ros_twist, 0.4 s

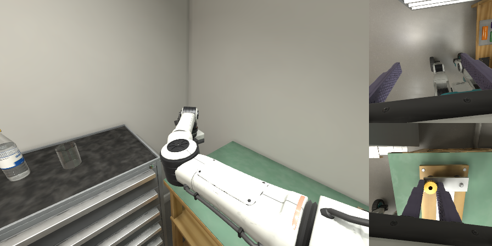R 567 -444 71, -1 0 -100, -17 -99 0, 26. L 409 163 319, 0 0 -100, 0 -100 0, 128. Base. Head -40 25. Camera 140 -59 561, 70 -58 -42, -64 -77 0

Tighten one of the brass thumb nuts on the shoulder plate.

right_twist: {linear: {x: -0.002, y: 0.000, z: -0.001}, angular: {x: 0.00, y: -0.01, z: -2.07}}
right_gripper: {position: 0.000}
left_twist: {linear: {x: 0.000, y: 0.000, z: 0.000}, angular: {x: 0.00, y: 0.00, z: 0.00}}
left_gripper: {position: 0.128}
cmd_vel: {linear: {x: 0.000, y: 0.000}, angular: {z: 0.000}}
head: {pan: 0.00, tilt: 0.00}
